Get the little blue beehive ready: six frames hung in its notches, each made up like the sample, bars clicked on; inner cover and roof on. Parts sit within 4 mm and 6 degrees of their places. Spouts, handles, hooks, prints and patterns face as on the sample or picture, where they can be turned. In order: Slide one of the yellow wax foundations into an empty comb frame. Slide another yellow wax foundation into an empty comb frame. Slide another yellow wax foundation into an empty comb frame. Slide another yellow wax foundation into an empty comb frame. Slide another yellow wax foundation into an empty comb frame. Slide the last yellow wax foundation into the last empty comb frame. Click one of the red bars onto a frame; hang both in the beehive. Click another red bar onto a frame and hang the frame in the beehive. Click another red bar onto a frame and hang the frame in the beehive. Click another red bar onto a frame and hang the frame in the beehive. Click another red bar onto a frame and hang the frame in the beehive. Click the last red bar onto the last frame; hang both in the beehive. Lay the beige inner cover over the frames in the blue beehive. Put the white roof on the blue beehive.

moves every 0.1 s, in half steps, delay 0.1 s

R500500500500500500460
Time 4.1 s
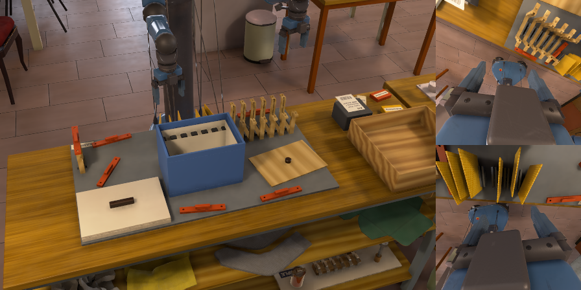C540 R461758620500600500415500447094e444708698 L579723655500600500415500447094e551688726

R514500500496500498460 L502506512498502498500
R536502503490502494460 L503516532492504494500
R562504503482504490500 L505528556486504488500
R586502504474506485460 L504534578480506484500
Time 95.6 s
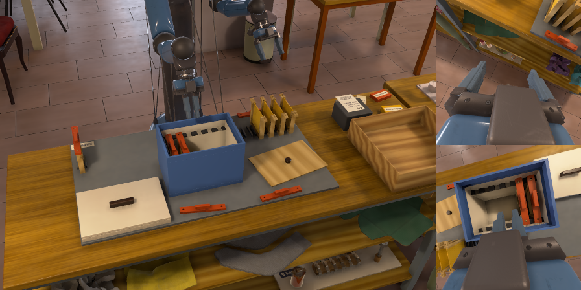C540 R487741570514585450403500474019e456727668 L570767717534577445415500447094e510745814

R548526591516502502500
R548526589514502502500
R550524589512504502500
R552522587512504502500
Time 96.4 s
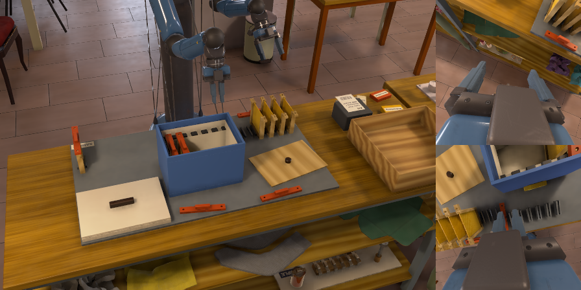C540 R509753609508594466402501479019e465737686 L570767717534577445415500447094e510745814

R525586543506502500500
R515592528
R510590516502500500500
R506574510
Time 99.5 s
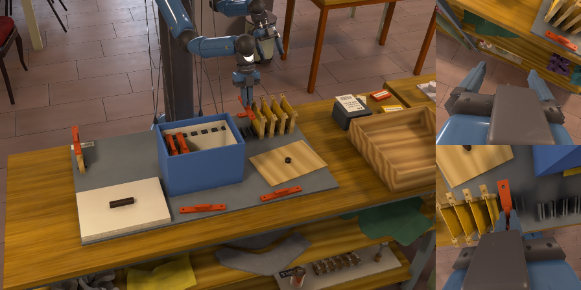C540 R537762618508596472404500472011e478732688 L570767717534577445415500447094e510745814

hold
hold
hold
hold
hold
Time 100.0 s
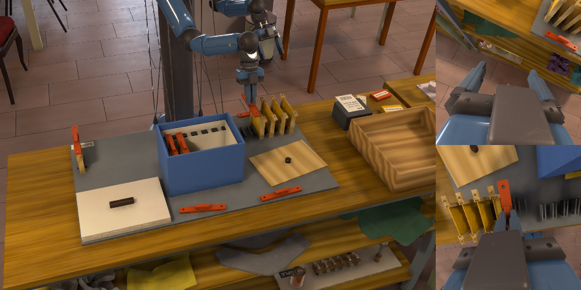C540 R539760618508596472404500471011e480730687 L570767717534577445415500447094e510745814

hold
R520500506
R538502513
R540506513
R532512511500500498500
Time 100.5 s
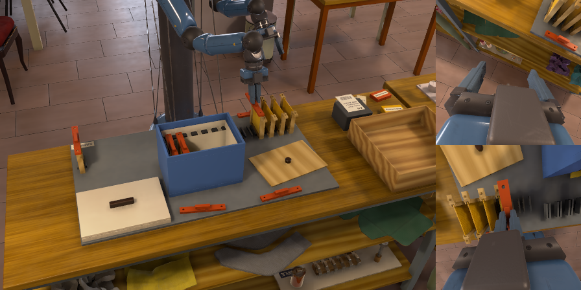C540 R544760620508596472404500471011e482729687 L570767717534577445415500447094e510745814

R518514506
R504514502
R500514500
R500512500
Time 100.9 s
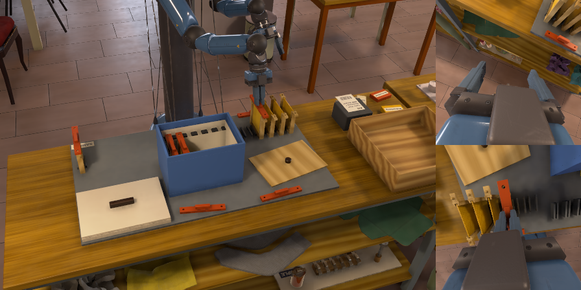C540 R548764621509596472404500471011e484728688 L570767717534577445415500447094e510745814

R500510500
R500512500498500500500
R500516500
R500520502
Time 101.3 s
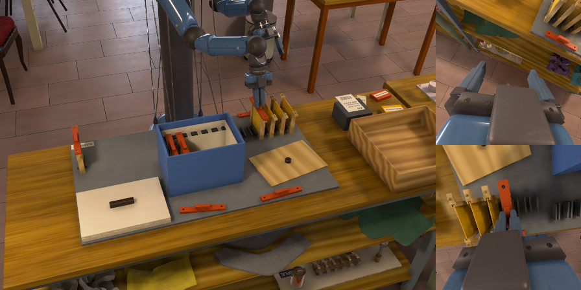C540 R548766621509595471404500471011e483728688 L570767717534577445415500447094e510745814

R498528500
R498534500
R498534500
hold
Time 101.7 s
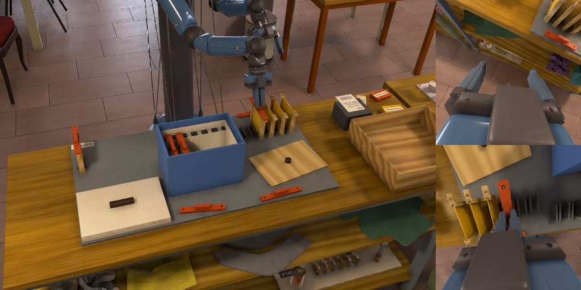C540 R548766621510595470404501471011e483728688 L570766718534576445415500447094e510745814

R498534500
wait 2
R498512500
R498488500
R498456500
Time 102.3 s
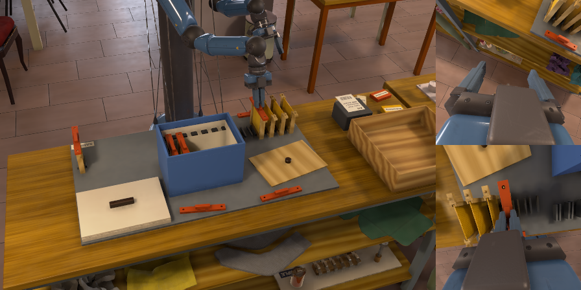C540 R548766621510595470404501471011e483729689 L570767718534576445415500447094e510745814

R498424498
R492406494
R484398484
R477402465
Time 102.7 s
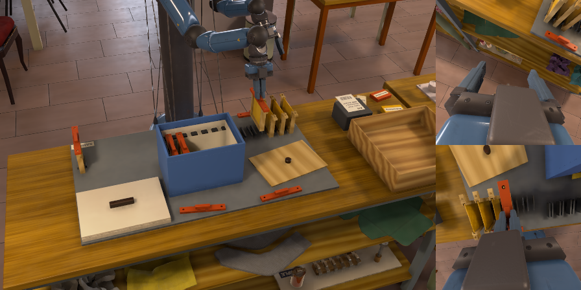C540 R547752620509595471404500471011e485725686 L570767717534577445415500447094e510746814

R469412447
R461426437500502498500
R456434431
R452436427
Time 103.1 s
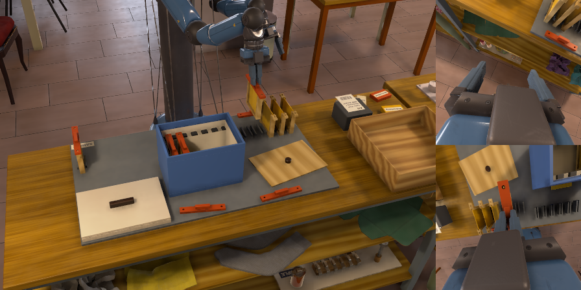C540 R540733610510595471404501471011e487717676 L570767717534577445415500447094e510745814

R452438425498500498500
R448444425
R444448427496500500500
R436460429
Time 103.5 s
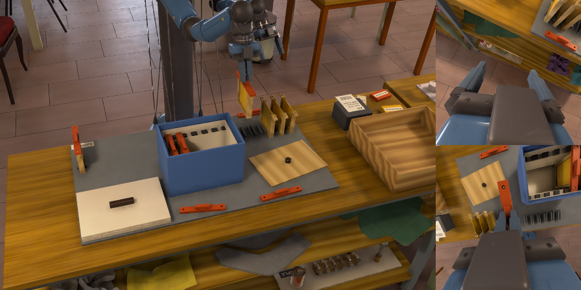C540 R529719593511595471404502472011e483707664 L570767717534577445415500447094e510745814

R428470430496498500500
R419476438
R415478448498498502500
R421460450
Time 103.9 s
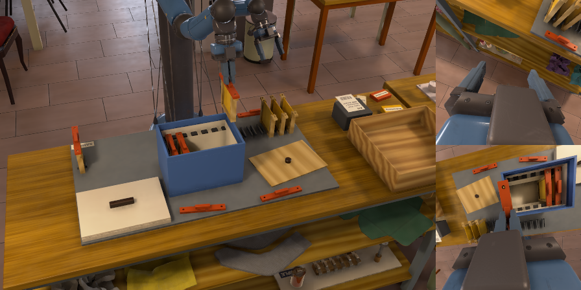C540 R514712578511594469404501471011e475700655 L570767717534577445415500447094e510745814

R429442450
R433436446
R435452447502502502500
R445506455
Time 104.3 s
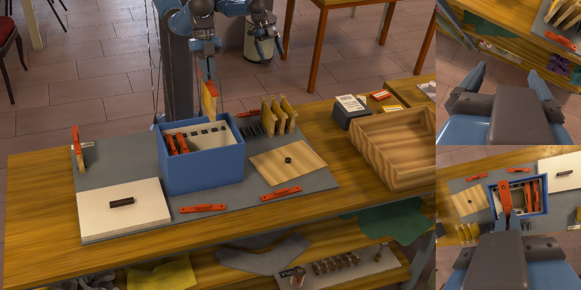C540 R497701566510594469405500470011e467690647 L570767717534577445415500447094e510745814

R459562463500500500500
R475594477
R488598490500500500500
R498582498
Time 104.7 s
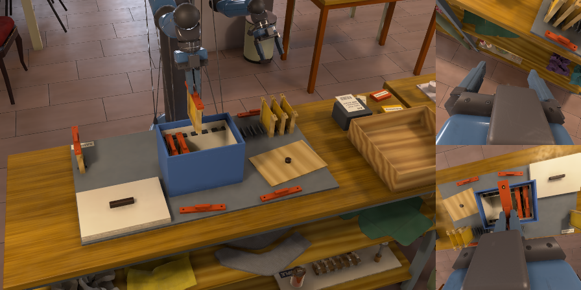C540 R487711558510595470405500470011e461689645 L570767717534577445415500447094e510745814

R500558502
R500528502
hold
hold
